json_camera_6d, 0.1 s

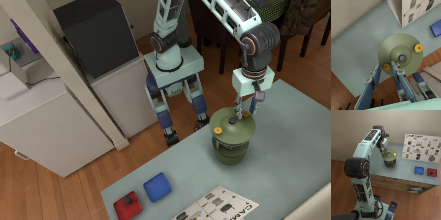R 280 4 702, 19 61 76, -96 28 2, 37. Base. Camera 1706, -20 -60 -77
{"arm": {"position": [0.280, 0.004, 0.702], "rotation": [0.205, 0.737, -0.644, -0.959, 0.282, 0.018], "gripper": 0.037}, "base": [0.000, 0.000, 0.000]}

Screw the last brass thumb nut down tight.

{"arm": {"position": [0.280, 0.004, 0.702], "rotation": [0.484, 0.619, -0.619, -0.854, 0.488, -0.180], "gripper": 0.021}, "base": [0.000, 0.000, 0.000]}
